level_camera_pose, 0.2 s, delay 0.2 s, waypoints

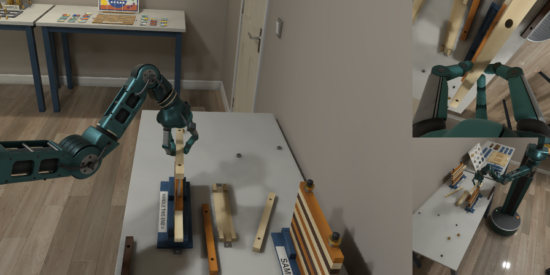R -51 614 984, 6 100 3, -100 6 -6, 19, tips 0 -26 153, 12 7 149, -12 7 149. Base. Camera 864, 3 50 87, 100 -6 0
R487653496506600503400506494019t500500500i500500500m500500500 B500500500

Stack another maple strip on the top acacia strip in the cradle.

R487657496506600503400506494005t500517493i490495495m510494494
